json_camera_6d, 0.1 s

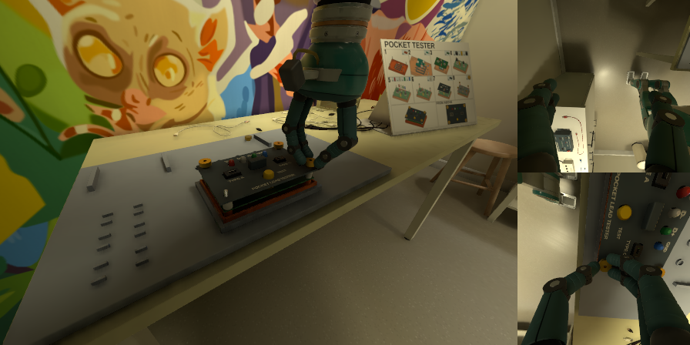R 85 -25 290, -2 84 54, -70 -40 60, 9, tips 0 -14 145, 12 12 146, -12 13 146. L -558 -81 -219, 0 86 51, 86 -27 44, 126, tips 0 75 145, 12 -74 147, -12 -74 147. Base. Head -31 31. Camera 203, 0 -86 -51
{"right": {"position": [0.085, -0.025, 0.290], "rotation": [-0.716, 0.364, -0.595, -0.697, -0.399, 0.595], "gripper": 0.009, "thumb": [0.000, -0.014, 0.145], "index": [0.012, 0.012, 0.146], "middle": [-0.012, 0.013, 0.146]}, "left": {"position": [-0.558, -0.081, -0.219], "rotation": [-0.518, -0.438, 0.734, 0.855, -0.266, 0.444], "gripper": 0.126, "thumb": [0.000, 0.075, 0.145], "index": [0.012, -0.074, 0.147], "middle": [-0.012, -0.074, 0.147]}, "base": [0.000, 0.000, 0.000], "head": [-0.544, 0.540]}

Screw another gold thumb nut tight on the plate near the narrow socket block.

{"right": {"position": [0.084, -0.025, 0.290], "rotation": [-0.960, 0.143, -0.240, -0.279, -0.528, 0.802], "gripper": 0.000, "thumb": [0.000, -0.004, 0.142], "index": [0.012, 0.004, 0.144], "middle": [-0.012, 0.005, 0.143]}, "left": {"position": [-0.558, -0.082, -0.220], "rotation": [-0.518, -0.439, 0.734, 0.855, -0.266, 0.444], "gripper": 0.126, "thumb": [0.000, 0.075, 0.145], "index": [0.012, -0.074, 0.147], "middle": [-0.012, -0.074, 0.147]}, "base": [0.000, 0.000, 0.000], "head": [-0.542, 0.540]}
